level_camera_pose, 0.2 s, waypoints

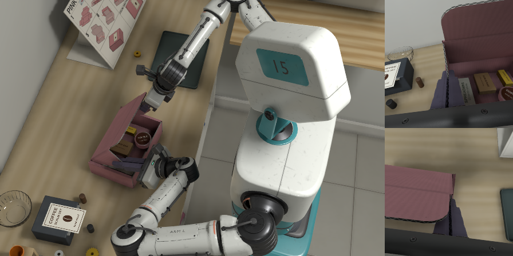R -126 1434 975, -38 91 15, 38 1 92, 2. L -201 1455 777, -83 45 32, 36 -1 93, 2. Base. Camera 2399, 2 85 53, 100 -2 0
R469858494462591515538501592002 L450864444417545532536499593002 B500500500

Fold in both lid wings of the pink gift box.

R468858494462591515538501592019 L449864444417546532535499594000
